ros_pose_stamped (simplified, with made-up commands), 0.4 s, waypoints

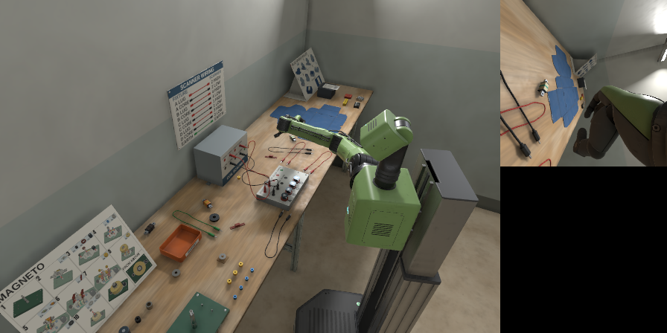R 300 -731 152, -64 -30 -71, 16 -95 26, 13, tips 18 28 106, 17 67 108, 6 44 74, -10 40 66. Base. Camera 323 805 1059, 14 -78 -61, -99 -17 -1
pose: {position: {x: 0.3001, y: -0.7313, z: 0.1516}, orientation: {x: 0.923, y: 0.030, z: -0.353, w: 0.151}}
gripper: {position: 0.0126}
thumb: {thumb_x: 0.0176, thumb_y: 0.0277, thumb_z: 0.1063}
index: {index_x: 0.0175, index_y: 0.0667, index_z: 0.1080}
middle: {middle_x: 0.0065, middle_y: 0.0439, middle_z: 0.0740}
ring: {ring_x: -0.0099, ring_y: 0.0399, ring_z: 0.0656}
base: {forward: 0.0000, left: 0.0000, turn_left: 0.000}

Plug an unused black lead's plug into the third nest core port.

pose: {position: {x: 0.2627, y: -0.7263, z: 0.0378}, orientation: {x: 0.917, y: 0.017, z: -0.399, w: 0.008}}
gripper: {position: 0.0124}
thumb: {thumb_x: 0.0175, thumb_y: 0.0275, thumb_z: 0.1063}
index: {index_x: 0.0175, index_y: 0.0665, index_z: 0.1072}
middle: {middle_x: 0.0065, middle_y: 0.0439, middle_z: 0.0741}
ring: {ring_x: -0.0099, ring_y: 0.0399, ring_z: 0.0649}
